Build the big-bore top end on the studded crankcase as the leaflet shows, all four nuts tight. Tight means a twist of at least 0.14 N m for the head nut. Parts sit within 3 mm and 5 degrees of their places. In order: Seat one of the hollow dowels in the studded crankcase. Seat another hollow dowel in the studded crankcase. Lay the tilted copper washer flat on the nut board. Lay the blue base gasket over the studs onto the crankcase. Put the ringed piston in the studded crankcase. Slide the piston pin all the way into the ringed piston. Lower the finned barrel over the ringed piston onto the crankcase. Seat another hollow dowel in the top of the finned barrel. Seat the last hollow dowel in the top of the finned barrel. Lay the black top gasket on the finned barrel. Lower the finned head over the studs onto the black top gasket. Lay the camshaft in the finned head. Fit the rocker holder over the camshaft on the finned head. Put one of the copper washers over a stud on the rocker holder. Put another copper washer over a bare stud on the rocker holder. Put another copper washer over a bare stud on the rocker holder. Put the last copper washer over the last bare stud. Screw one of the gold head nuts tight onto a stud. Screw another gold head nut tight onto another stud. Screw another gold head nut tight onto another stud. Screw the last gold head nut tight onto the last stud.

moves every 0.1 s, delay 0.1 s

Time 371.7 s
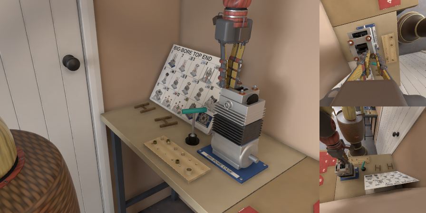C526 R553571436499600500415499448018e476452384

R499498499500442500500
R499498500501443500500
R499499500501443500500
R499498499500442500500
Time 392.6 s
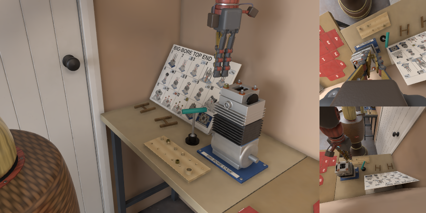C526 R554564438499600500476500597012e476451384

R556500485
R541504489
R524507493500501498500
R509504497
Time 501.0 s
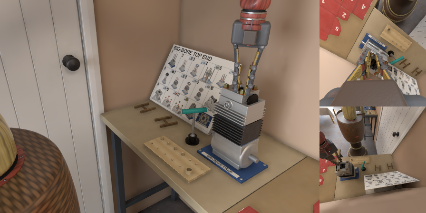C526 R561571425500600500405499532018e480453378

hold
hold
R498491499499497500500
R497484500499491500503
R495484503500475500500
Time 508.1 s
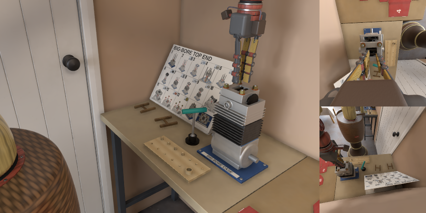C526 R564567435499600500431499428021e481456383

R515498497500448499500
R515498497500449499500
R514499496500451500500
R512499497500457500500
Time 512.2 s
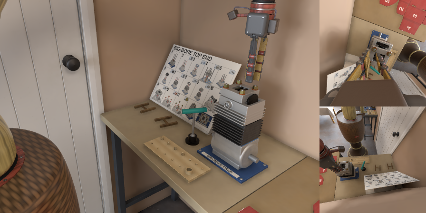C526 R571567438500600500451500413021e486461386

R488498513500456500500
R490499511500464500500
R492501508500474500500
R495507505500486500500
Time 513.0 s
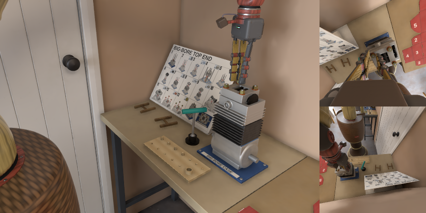C526 R565571445500600499525500403020e484462390

hold
hold
hold
hold
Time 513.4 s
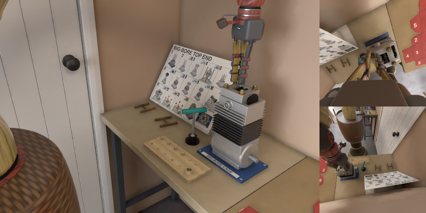C526 R565572445500600499525499403012e484462390

R498497500501504500500
R497497500501524500500
R497497500500546500500
R497497501500556500500
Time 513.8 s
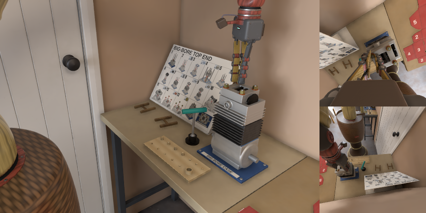C526 R566572445500600500510500401012e484462389

R497498501500558500500
R497498501501559500500
R498498500501555500500
R498498499500535500500
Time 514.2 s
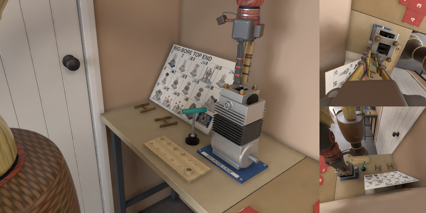C526 R565571445500600500425500434013e484462390

hold
R498498500500502500500
hold
R498498500501504500500
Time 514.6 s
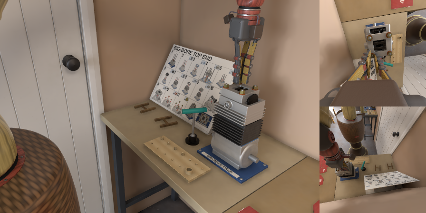C526 R565572445500600499413500451012e484462390

R498498500501523500500
R498498500500540500500
R498498500500530500500
R498498500500512500500
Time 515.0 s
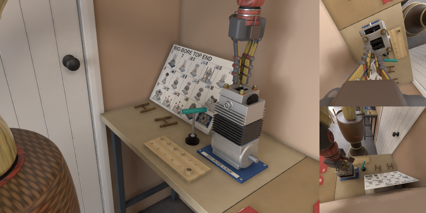C526 R565571445500600500401500486012e484462390

hold
hold
R498498500500523500500
R498498500500542500500
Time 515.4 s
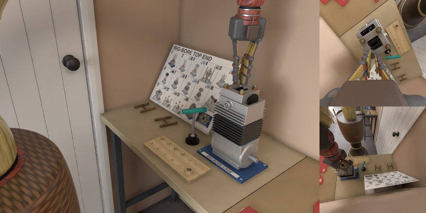C526 R565572445500600500400500491012e484462390

R497498500500532500500
hold
hold
hold
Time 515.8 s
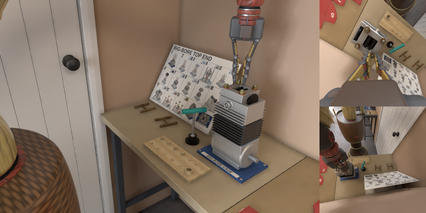C526 R565572445500600500405500531011e484462390

R497498500500501500510
R497498500500501500509
hold
hold
R499498499
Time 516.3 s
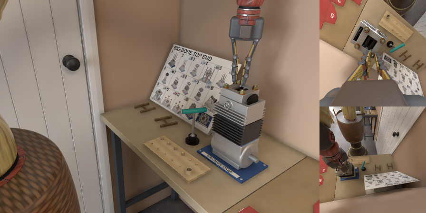C526 R565571445500600500405500532020e484462390

hold
R499494498500498500500
R498486497500494500500
R498484494500483500500
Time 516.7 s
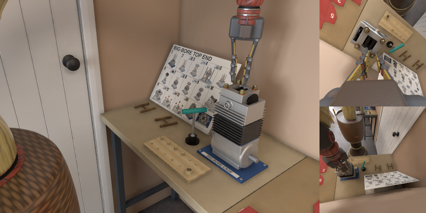C526 R565571445500600499405500531020e484462390

R497490489500466500500
R496496485500454500500
R496498483500450500500
R496498482500449500500
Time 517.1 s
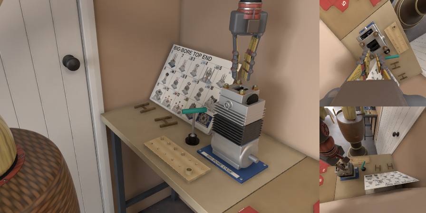C526 R564567441500600500401500486020e482458387

R496499482500449500500
R496498483500449500500
R496498483500448500500
R496498483500448500500
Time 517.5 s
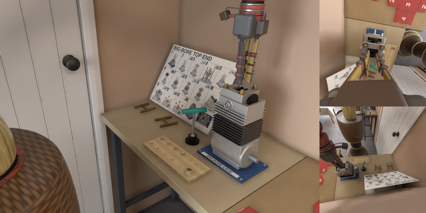C526 R563567433500600500439500421020e481455382

R496498483499449500500
R496498485499454500500
R496499488500461500500
R497504492500474500500
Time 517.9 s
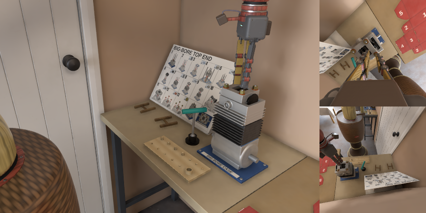C526 R562567426499600500509500400020e479453379

R498510496500488500500
R498511499500497500486
hold
R498500500
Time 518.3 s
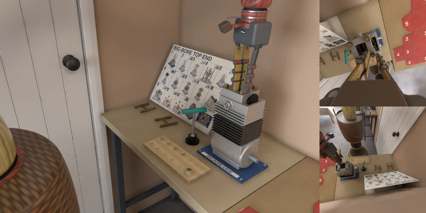C526 R562571424499600500533500406020e480453378

R498498499
R498498499
hold
hold
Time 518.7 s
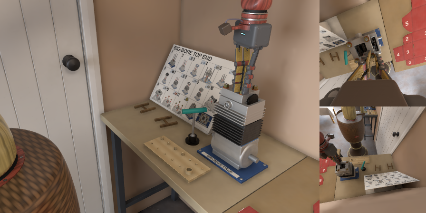C526 R562571424499600500533500405012e480453378

hold
R498498500500513500500
R497498500500536500500
R497498501500553500500
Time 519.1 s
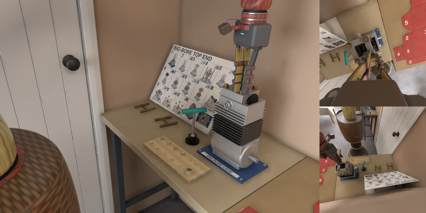C526 R562571424500600500518500402012e480453378

R497498501500558500500
R498498501500558500500
R498498500501559500500
R498498500501546500500
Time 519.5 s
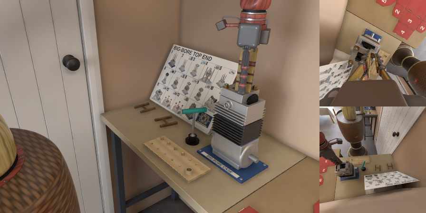C526 R562571424500600499447499415012e480453379

R498498500500523500500
hold
hold
hold
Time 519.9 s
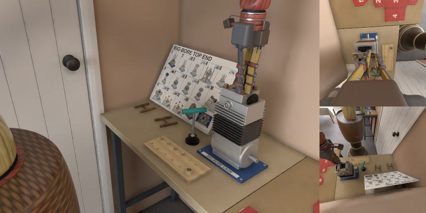C526 R562572424500600499417499444012e480453379

hold
hold
R499497498
hold
hold
R499498498500500500510
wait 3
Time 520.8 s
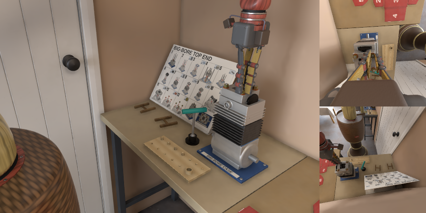C526 R562572424499600500417499444012e480453378

hold
hold
R500498499
hold
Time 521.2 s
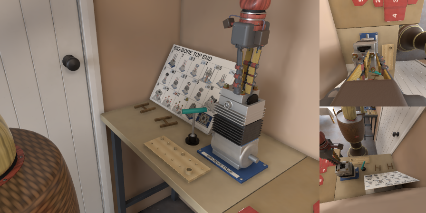C526 R561571424499600500417499444022e480453378

R500492499
R500482499
R497472495500500499538
R490466488
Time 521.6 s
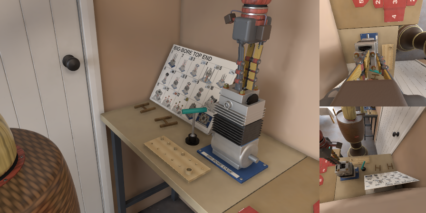C526 R561565423500600500417499444022e478451377

R483466480
R477473472
R474480467
R474482467
